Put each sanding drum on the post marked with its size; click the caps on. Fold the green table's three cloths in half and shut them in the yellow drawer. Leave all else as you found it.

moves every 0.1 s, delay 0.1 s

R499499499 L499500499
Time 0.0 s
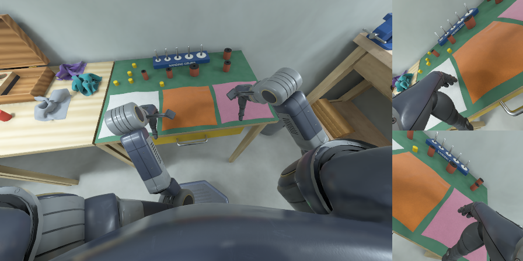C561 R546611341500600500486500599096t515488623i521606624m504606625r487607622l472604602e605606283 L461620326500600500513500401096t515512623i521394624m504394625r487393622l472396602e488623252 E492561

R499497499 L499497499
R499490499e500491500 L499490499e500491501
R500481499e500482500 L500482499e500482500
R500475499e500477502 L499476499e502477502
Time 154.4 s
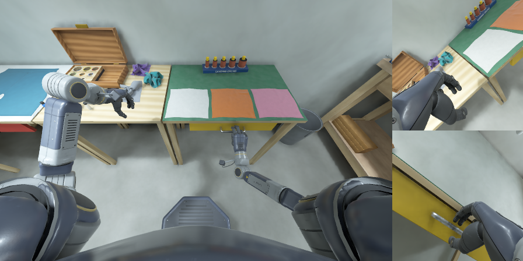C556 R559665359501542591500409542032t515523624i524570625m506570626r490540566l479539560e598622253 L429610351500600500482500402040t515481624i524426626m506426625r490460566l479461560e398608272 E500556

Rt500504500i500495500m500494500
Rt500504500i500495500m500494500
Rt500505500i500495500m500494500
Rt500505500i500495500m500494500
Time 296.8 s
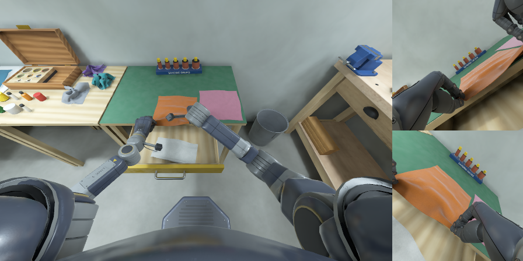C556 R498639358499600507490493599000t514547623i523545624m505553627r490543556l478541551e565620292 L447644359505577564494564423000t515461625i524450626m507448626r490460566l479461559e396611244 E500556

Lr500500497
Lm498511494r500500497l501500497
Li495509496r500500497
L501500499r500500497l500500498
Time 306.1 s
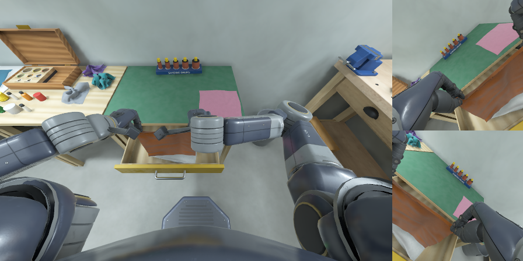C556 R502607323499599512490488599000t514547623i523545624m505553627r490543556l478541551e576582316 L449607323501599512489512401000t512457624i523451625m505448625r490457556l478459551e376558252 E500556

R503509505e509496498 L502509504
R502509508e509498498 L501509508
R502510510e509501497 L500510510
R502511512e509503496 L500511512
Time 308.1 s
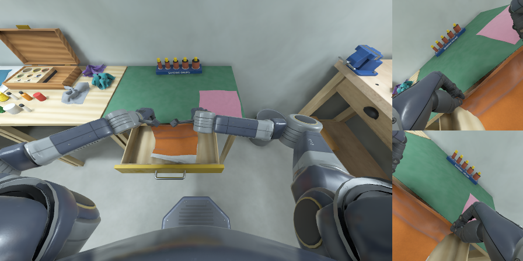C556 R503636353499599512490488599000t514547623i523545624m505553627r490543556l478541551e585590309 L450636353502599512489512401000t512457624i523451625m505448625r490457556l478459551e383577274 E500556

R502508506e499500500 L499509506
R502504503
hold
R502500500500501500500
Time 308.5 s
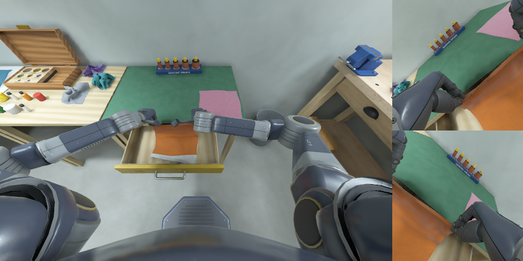C556 R503640355499599512490488599000t514547623i523545624m505553627r490543556l478541551e585591308 L450640356502599512489512401000t512457624i523451625m505448625r490457556l478459551e384579275 E500556

hold
R502500499 L500500499
R501502497 L499502498
R501503495501500500500 L499503495
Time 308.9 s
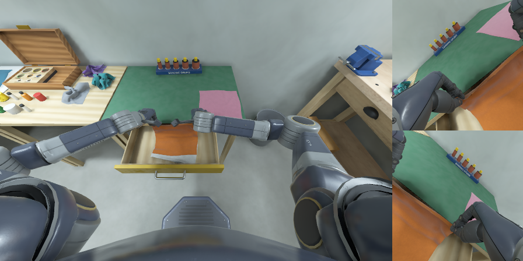C556 R503640355499599512490488599000t514547623i523545624m505553627r490543556l478541551e585591309 L450640356502599512489512401000t512457624i523451625m505448625r490457556l478459551e384580275 E500556

R501504491 L499503490
R501504487 L498503486
R501503484 L498503484
R501503483501500500500 L498503483501499500500e497504487
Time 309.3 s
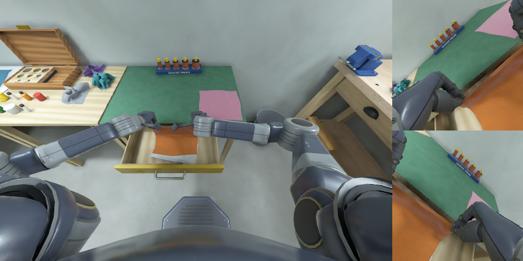C556 R503642352499599513490487599000t514547623i523545624m505553627r490543556l478541551e585593307 L450642352502599512489512401000t512457624i523451625m505448625r490457556l478459551e383581272 E500556

R500504483e500503498 L498504482
R500505483e499503499 L498504483
R500506483 L498506483501500501500
R500508484501500500500 L498508483
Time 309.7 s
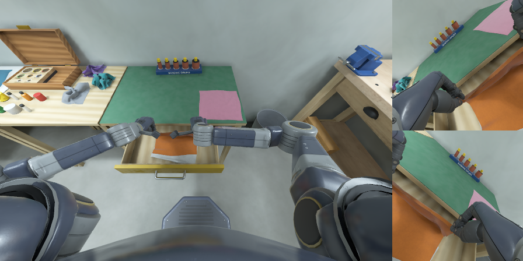C556 R502644344498599513490486599000t514547623i523545624m505553627r490543556l478541551e585595307 L449644345502599513490513401000t512457624i523451625m505448625r490457556l478459551e382583266 E500556

R501510483 L498510483
R501511483501501500500 L498511483501500500500
R500512484 L498512484
R500512485501500499500e497505498 L498512485
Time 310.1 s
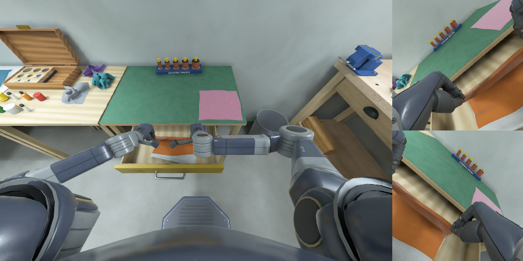C556 R502648337498599515490485598000t514547623i523545624m505553627r490543556l478541551e584599304 L448648338502599515490515402000t512457624i523451625m505448625r490457556l478459551e382588257 E500556

R500513486 L499512486
R501513488501500500500 L499513487501500500500
R501514489 L498514488
R501514490501500500500 L498513490501500501500
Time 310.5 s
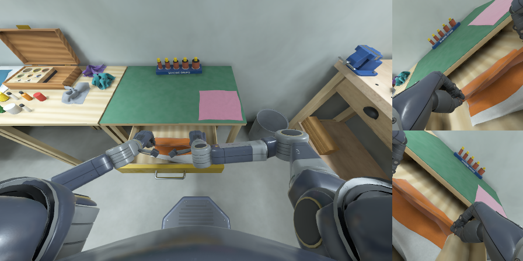C556 R501654332498599516490484598000t514547623i523545624m505553627r490543556l478541551e583602303 L448654332502599516490516402000t512457624i523451625m505448625r490457556l478459551e383592250 E500556

R501513491 L498512491501500501500
R501512493501500500500 L499512493
R501510495 L499511494
R501510496e498502499 L499509495
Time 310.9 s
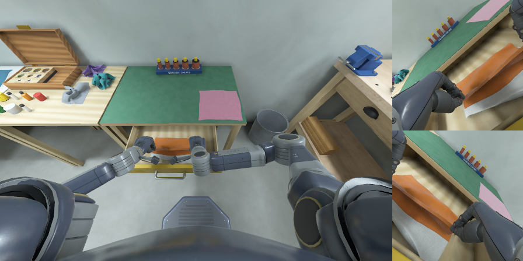C556 R501659328498599517490483598000t514547623i523545624m505553627r490543556l478541551e583605301 L447659328502599517490517402000t512457624i523451625m505448625r490457556l478459551e385595244 E500556

R501509497e498501500 L499508497
R501508497e498502499 L498508497
R501506498 L498506498
R502504499 L499504499
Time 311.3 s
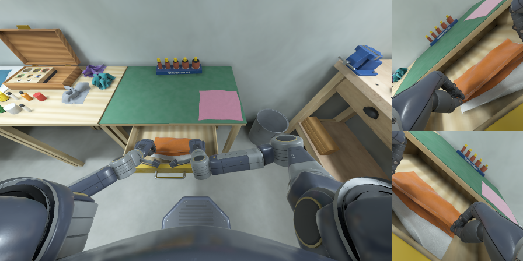C556 R500663327498598517490483598000t514547623i523545624m505553627r490543556l478541551e582606300 L447663327502599517490517402000t512457624i523451625m505448625r490457556l478459551e386597242 E500556

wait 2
L499500499
hold
R501500500
R501502501 L499501500
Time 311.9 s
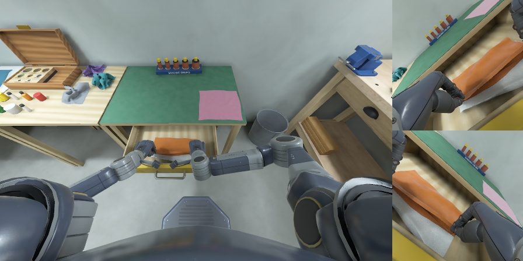C556 R500664326498598517490483598000t514547623i523545624m505553627r490543556l478541551e582606300 L447664326502599517490517402000t512457624i523451625m505448625r490457556l478459551e386598241 E500556

R501503502 L498503501
R502503502500501500500 L498504502
R502503502 L499503502501501501500
L499502501
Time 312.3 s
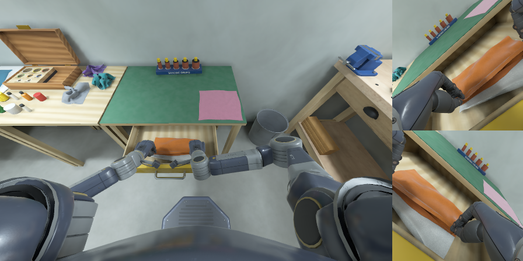C556 R500665327498599517490483598000t514547623i523545624m505553627r490543556l478541551e582607300 L447665327502599517489517402000t512457624i523451625m505448625r490457556l478459551e386598241 E500556

hold
hold
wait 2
Rt504520490i497492496m500487492l500500501 Lt505480492i498509496m501509495r500500501l500500501
Rt502502497i501505501m501500496r500498503l500500503 Lt504496497i501496500m502497498r500501502l501501503
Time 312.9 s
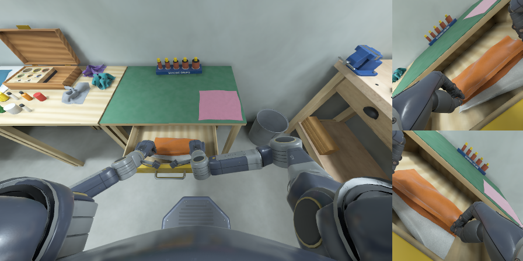C556 R500666327498599517491483598000t514547623i523545624m506553627r490543556l478541551e581607300 L447666327502598517489518402000t512457624i523451625m505448625r490457556l478459551e387599241 E500556

Rt501481501i502519501m500514498r500499505l501498507 Lt503515500i501482501m501484500r500501505l501502507
R501500500t500475502i501521501m499517499r500498506l500498505 Lt502522500i501478501m500481500r500502505l500501504
Rt502474503i501519501m499516500l500499502 Lt501523501i499481500m500483501l500501502
Rt500487501i499512500r500500502l500500502 Lt500512500i499491499m500492500r500500502l500500502
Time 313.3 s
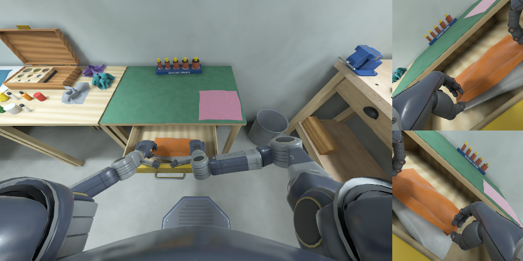C556 R501666327498599517491483598022t515529624i524564625m507568625r490541562l478539557e582607300 L446666327501598517489517402025t515472624i524433626m506432625r490459561l478460556e386598241 E500556

Rm499503500r500500502 Lt500504500m500498500r500500502
Rr500500502 Lr500500502
Rr500500502l501500501 Lt500499500r500500502l500500502
Rr500500502l501500501 Lr500500502
Ll501500501
Lr500501501
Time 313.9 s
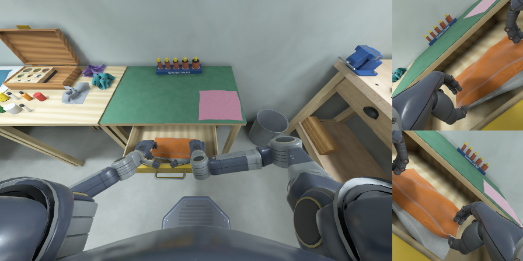C556 R500666327498599517491483598037t515521624i523572625m506573625r490541566l479539559e581607300 L446666328501598517489518402036t516479624i523427625m506427625r490459565l478461559e386598241 E500556

Lr500501501
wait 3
R501499499 L500499499
R501498498 L500498499499500500500
R502497498499500499500 L499496498
R502496499 L499495498499500500500
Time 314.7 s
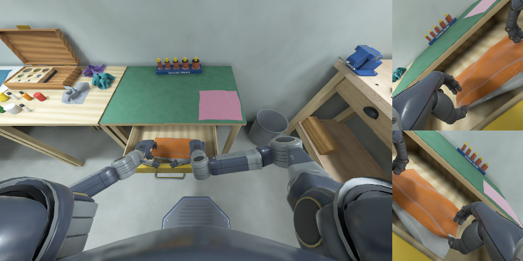C556 R501665327498599517491483598037t515521624i523572625m506573625r490541566l479539559e582607300 L446665327501599517489517402036t516479624i523427625m506427625r490460566l479460559e386598242 E500556

R501493499499500500500 L500493499
R501489499 L501489500499500500500
R501484500498500500500 L500483500498499500500e492486512
R501478501498500500500e501491507 L500479501
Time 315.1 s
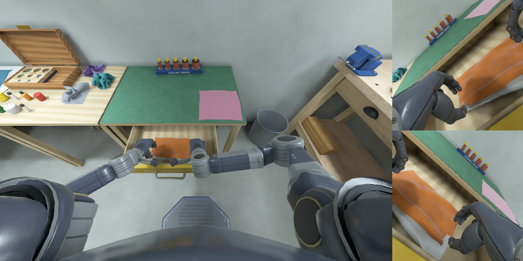C556 R501662327499599515491485598037t515521624i523572625m506573625r490541566l479539559e582606300 L446662327502599515489515402036t516479624i523427625m506427625r490460566l479460559e384595243 E500556

R500476502498500500500e501490507 L501476502498500500500
R500476501e500492506 L501476501
R500480501499500500500 L501479501499500501500
R501485500498500500500 L501485501498500501500
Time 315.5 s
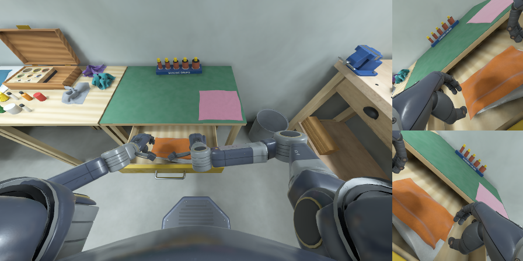C556 R501652328499599512491488599037t515521624i523572625m506573625r490541566l479539559e583602303 L446652328501599512489512401036t516479624i523427625m506427625r490460566l479460559e381587248 E500556

R501491500 L501491500
L501496500
R500499499
hold
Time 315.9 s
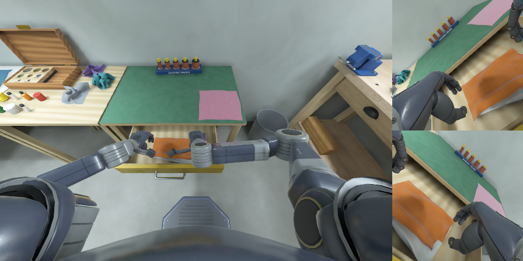C556 R501649328499599511491489599037t515521624i523572625m506573625r490541566l479539559e583601304 L446648328501599511489511401036t516479624i523427625m506427625r490460566l479460559e380584251 E500556

hold
R503496501501500500500t500492500i500509500m500508500 L502496500501500500500t499509500i500491500m500491500
R506492503502500500500t500488500i500512500m500512500 L505492502502500500500t499512500i500488500m500488500
R509487505503500500500m500510500 L509487505503500500500
R512483508503500500500 L512483508503500499500
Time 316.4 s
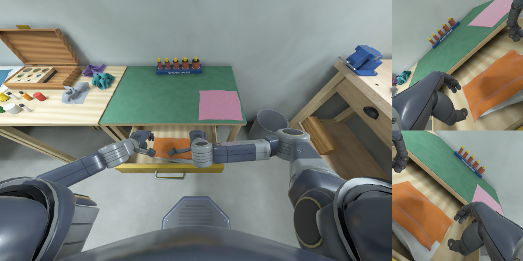C556 R502647329499599512491488599050t515515625i524580625m506580625r490541566l479539559e584601304 L447647329501599512489512401050t515485624i523420625m506420626r490460566l479460559e380584252 E500556

R515481510503499500500e516487500 L515481509503500499500m500499500
R516482511503499501500e518485499 L516481511503500500500
R517486511503500501500 L517485511503500500500
R518490511503500500500 L518490511503500500500
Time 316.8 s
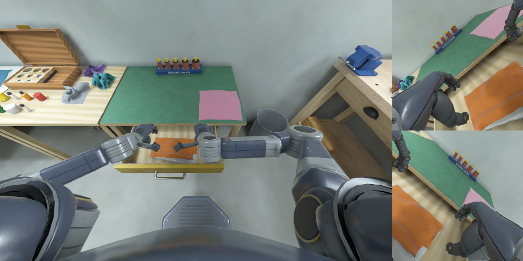C556 R508639333498599517490483598060t515509624i524584625m506584625r490541566l479539559e590596303 L453639333502599516489517402060t514491624i523416625m506416625r490460566l479460559e381586258 E500556

R519495510503500500500 L519495511504500500500e510512522
R522499511504500501500 L522499511505500499500e513516521
R525501513505500501500 L525501513505500499500e517520522
R528501514505500500500 L529501514505500500500e521521526
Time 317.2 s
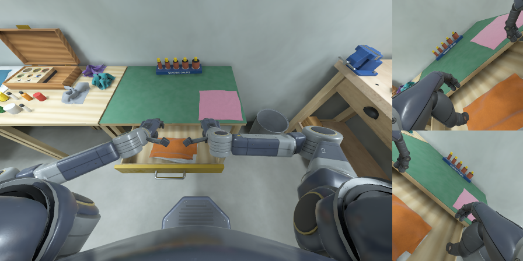C556 R516637339498598521490478597060t515509624i524584625m506584625r490541566l479539559e599592299 L461637339503598522489522403060t514491624i523416625m506416625r490460566l479460559e385591267 E500556

R531501515505501500500 L532501515505499500500e525520529
R534501515505501501500 L534501516505499500500e528520529
R536501516505500501500 L536502517505500500500e530518529
R536502517505500500500 L537502517505500499500e531516528
